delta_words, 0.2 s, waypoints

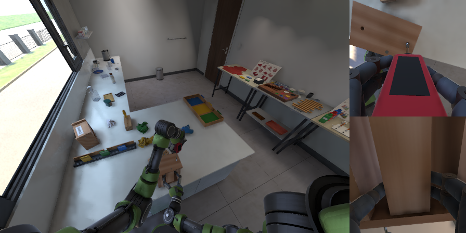R -33 848 317, -37 0 93, -93 0 -37, 53, tips 0 -36 145, 12 35 146, -12 35 146. L 15 633 388, -1 100 -1, 84 1 55, 35, tips 0 27 144, 12 -26 146, -12 -25 146. Base. Head -6 43. Camera 1850, 0 69 73, 100 0 0

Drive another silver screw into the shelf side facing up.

R near 1 ccw 1 close 15t500536488i500467489m500467489 L down 6 tipaway 0 close 15t500464482i500529489m500530487
